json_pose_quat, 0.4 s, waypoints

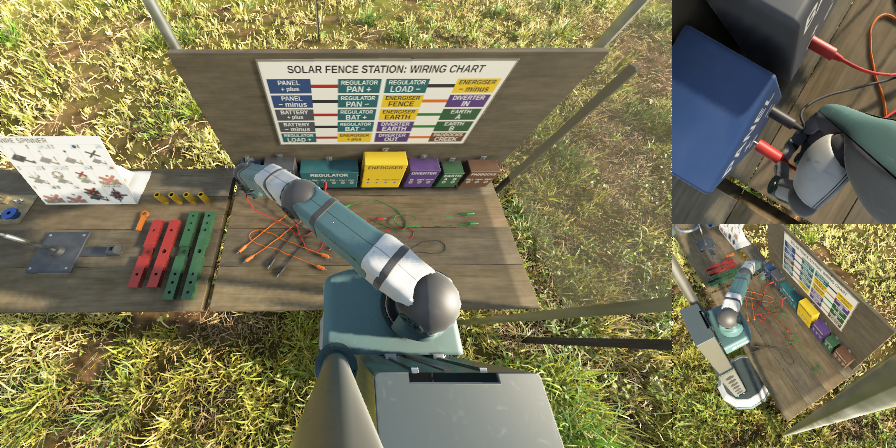R 568 574 68, 27 76 -59, 0 -61 -79, 0, tips 17 36 106, 19 56 108, 6 43 74. Base. Head 0 64. Camera 1 173 899, 44 0 -90, 0 -100 0
{"arm": {"position": [0.568, 0.574, 0.068], "rotation": [0.437, -0.889, 0.063, -0.124], "gripper": 0.000, "thumb": [0.017, 0.036, 0.106], "index": [0.019, 0.056, 0.108], "middle": [0.006, 0.043, 0.074]}, "base": [0.000, 0.000, 0.000], "head": [0.001, 1.116]}

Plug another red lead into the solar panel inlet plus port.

{"arm": {"position": [0.584, 0.577, 0.069], "rotation": [0.438, -0.888, 0.064, -0.125], "thumb": [0.020, 0.058, 0.091], "index": [0.024, 0.033, 0.091], "middle": [0.006, 0.043, 0.069]}, "base": [0.000, 0.000, 0.001]}
